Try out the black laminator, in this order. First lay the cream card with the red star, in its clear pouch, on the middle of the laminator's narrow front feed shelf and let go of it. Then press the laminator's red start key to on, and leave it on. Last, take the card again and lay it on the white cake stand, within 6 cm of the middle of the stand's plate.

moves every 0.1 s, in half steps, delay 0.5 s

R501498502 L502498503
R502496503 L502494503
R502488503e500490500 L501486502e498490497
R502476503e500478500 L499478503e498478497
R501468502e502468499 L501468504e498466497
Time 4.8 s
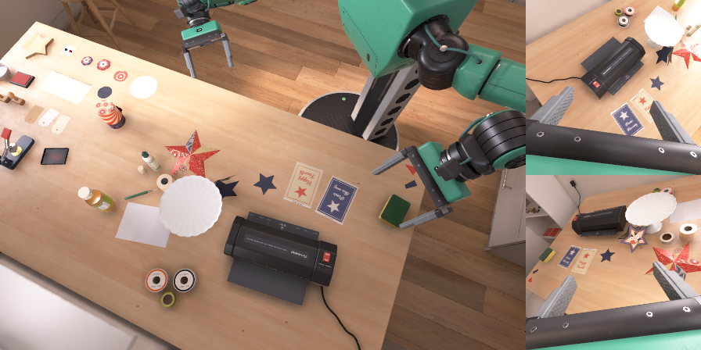C569 R458683405522550416403524489110e481705522 L560651294441578480468500595110e681632320

R501460502e502462499 L502458503e499458498
R501450504e499456498 L502450503e498456497
R501442504e495452496 L502442503e494456495
R501448502e496454498 L502448503e495458496
R501458502e499458498 L501458502e498460497
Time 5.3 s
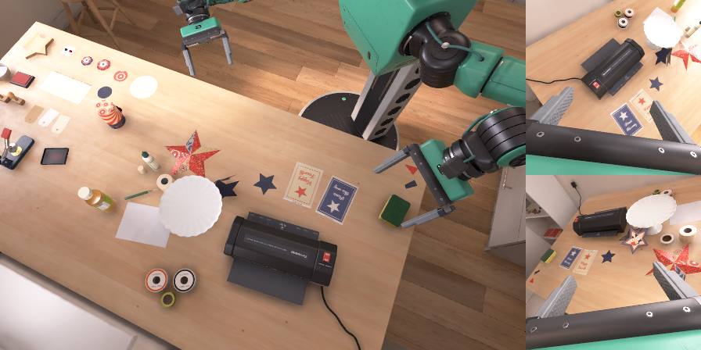C569 R458678405522550417404524489110e481701522 L560645294441578480468500595110e681627320

R501460502e500460500 L501458502e498460497
R502460503e502462499 L501458504e498460497
R502458503e502460499 L502458503e498458497
R501456504e500458500 L502456503e499456498
R499454503e499458498 L502454503e496456498
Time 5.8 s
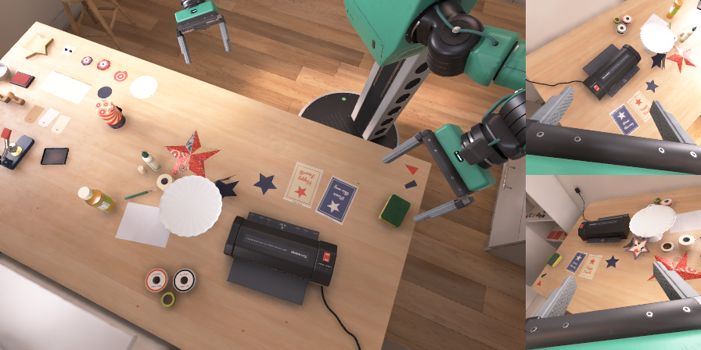C569 R458666405522551417404524489110e480689522 L560633294441578480468500595110e681616320

R501458502e499460498 L501458504e498460497
R501460502e502462499 L499462503e498462497
R502460503e502460499 L501460502e498460497
R502454503e500458500 L502454503e498456497
R502456503e500458500 L502454503e499456498
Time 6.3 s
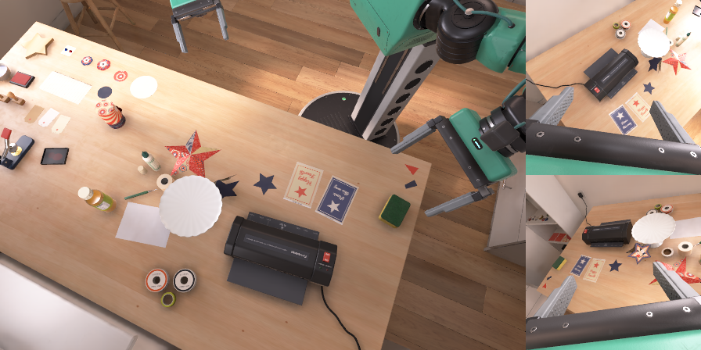C569 R458653405522550417404524489110e480677522 L560621294441578480468500595110e681604320

R501456504e499458498 L502454503e498458497
R501458504e499460498 L502456503e498460497
R501458502e499460498 L502460503e498460497
R501458502e499460498 L502458503e498458497
R502458503e502460499 L501458504e498458497
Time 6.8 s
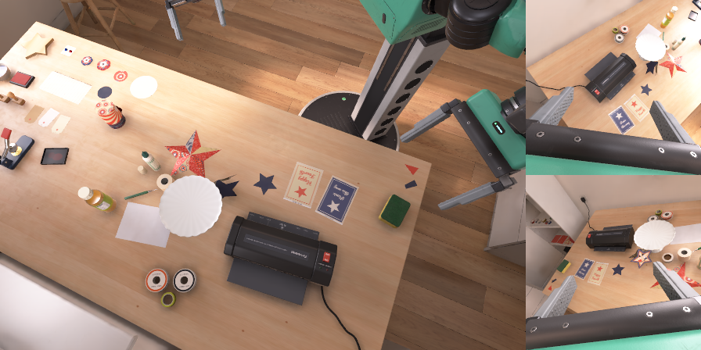C569 R458643405522550417403524489110e480666522 L560611294441578480468500595110e681593320

R502464503e503462501 L501464504e499458498
R502474503e504470502 L502474503e500464500
R501486504e503484501 L502484503e499478498
hold
R501496502
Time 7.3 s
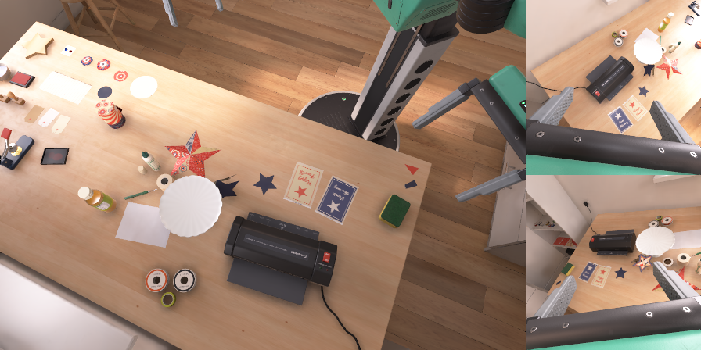C569 R458631405522550417403524489110e480655522 L560598294441578480468500595110e681582320

hold
hold
hold
hold
L496498505500502500500
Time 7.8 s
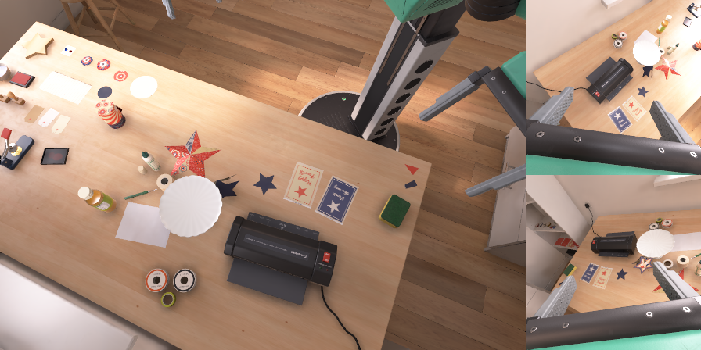C569 R458629405522550417404524489110e481651522 L560596294441578480468500595110e681577320

L485502510499506503500e488498489
L471506515502512506500e484498484
L460510520505518507500e477498477
L448514526504522509500e471498471
L436518534506524513500e465500466
L429520541507526517500e460504462
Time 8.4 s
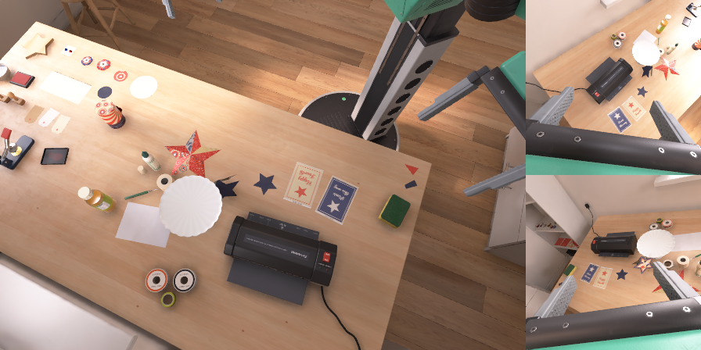C569 R458628405522551417403524489110e481651522 L558597295440578481470500596110e680576320

L422524546508528519500e455506458
L417528549510530522500e450512455
L414530551514528527500e444518453
L414532554514526531500e441528453
L415536553515520533500e438538452
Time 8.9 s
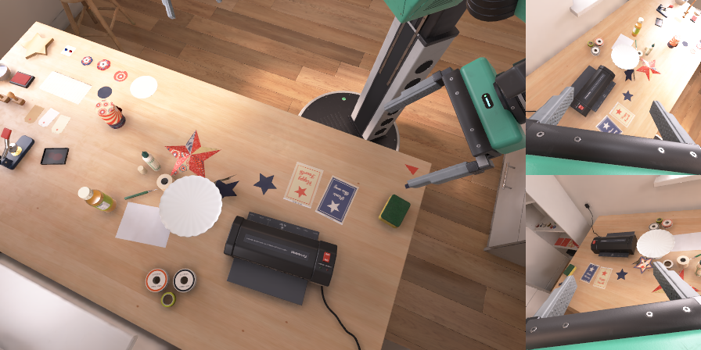C569 R458628405522551417404524489110e481650522 L540602303429571501494492600110e672576312

L418540546518514534500e434548453
L422544539519506535500e435554457
L427552528519496535500e438566462
L435564518518488534500e441582467
L445578504518478529500
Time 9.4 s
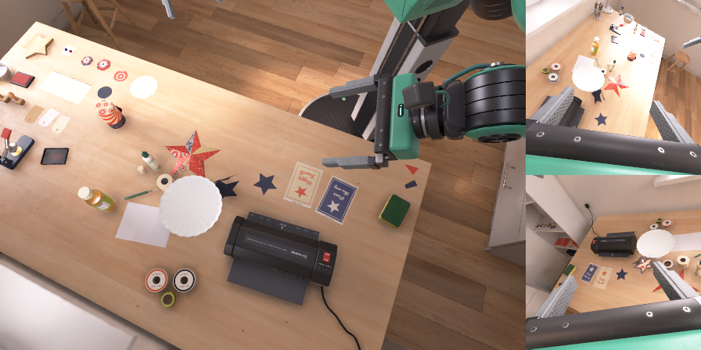C569 R458628405522551417403524489110e481651522 L516612316417548527520481596110e657582300

L456592492516468523500
L465602485514462517500e459614494
L472600480511458512500e465626505
L483598478508456509500e471630518
R502498503 L486590480506456505500e475628527
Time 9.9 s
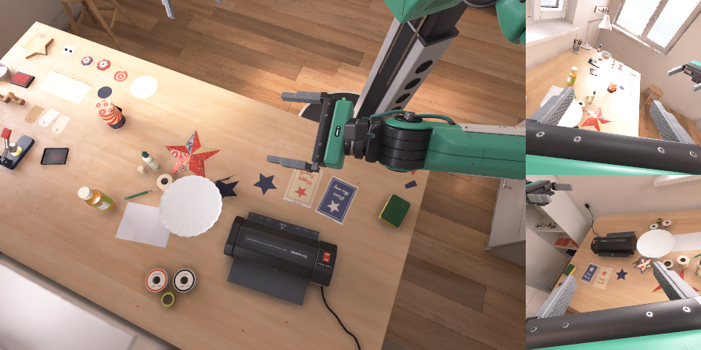C569 R458628405522551417403524489110e481650522 L499628321405520526520472594110e641601291

L496592483506458498500e477624537
L504596488505458494500e483618546
L513600491506456491500e484614555
L522604497507458485500e488608561
L533606502508460480500e493602568
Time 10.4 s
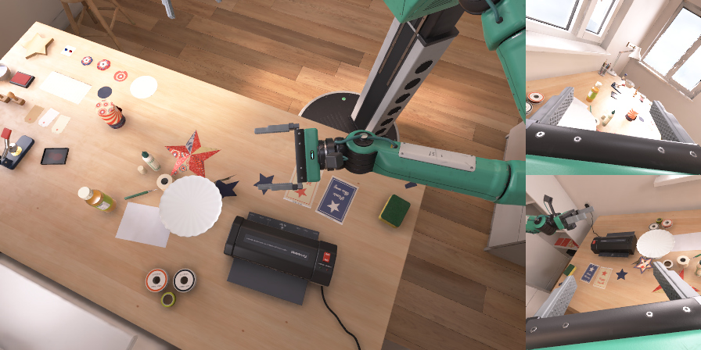C569 R458628405522551417404524489110e481651522 L491655315401508490488463592110e633633293

L542606508507462476500e496594573
L548606518508464473500e500586578
L554604526509468470500e501576579
L557600531510470469500e503568578
L560592534510474469500e504560577
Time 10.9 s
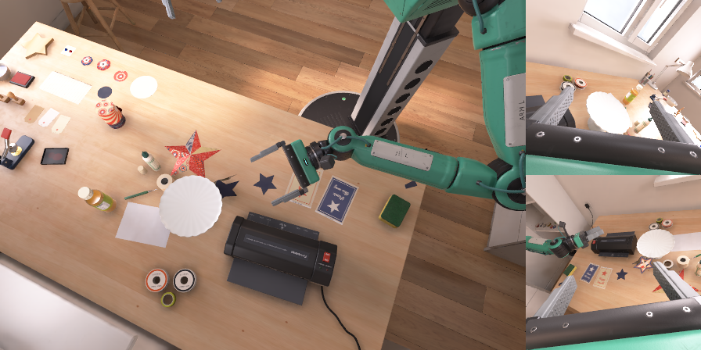C569 R458629405522551417404524489110e481651522 L496684313414521454450462578110e631662308

L560584539510478469500e505552574
L558574543511480470500e504542570
L555566542511482473500e502536564
L551556540509486474500e503530558
L546546539509488477500e502524552
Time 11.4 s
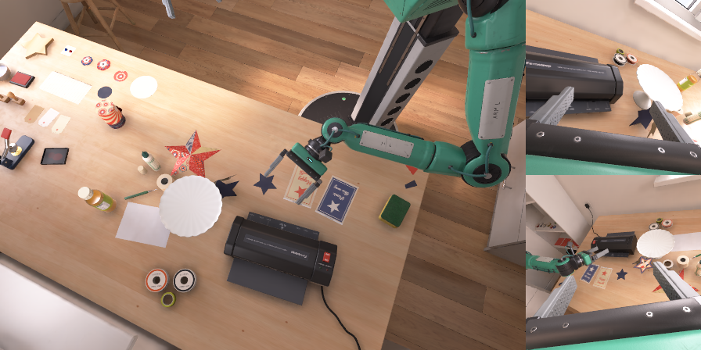C569 R458628405522550417404524489110e481651522 L511712320440546435421476556110e633682329

L538538535508490480500e500518543
L531528527507492485500e499514534
L525520522505494489500e501510526
L517512515504498492500e500506517
L509504506e497504507
